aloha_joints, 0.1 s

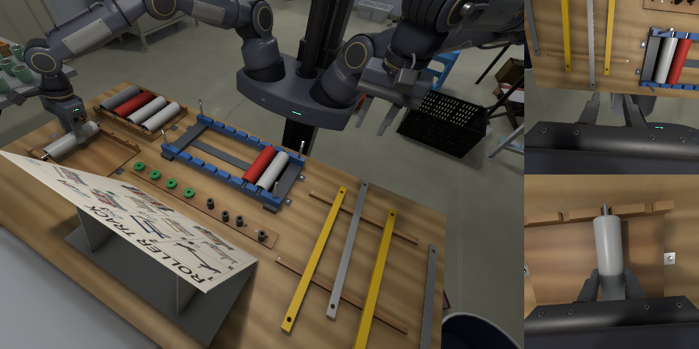R joints 12 65 -31 39 16 61 -31, 669 -447 847, 20 0 -98, 2 -100 0, 37. L joints 65 37 95 99 -54 97 35, 406 296 1060, 0 0 -100, 2 -100 0, 36. Torso joints 506. Camera 878 279 1372, -57 -27 -77, -50 86 7
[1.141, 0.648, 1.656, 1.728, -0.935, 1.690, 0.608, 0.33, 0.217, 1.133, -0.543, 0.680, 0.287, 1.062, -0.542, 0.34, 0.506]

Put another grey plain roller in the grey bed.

[1.142, 0.648, 1.657, 1.728, -0.935, 1.690, 0.608, 0.33, 0.140, 1.026, -0.544, 0.840, 0.282, 1.035, -0.533, 0.00, 0.506]
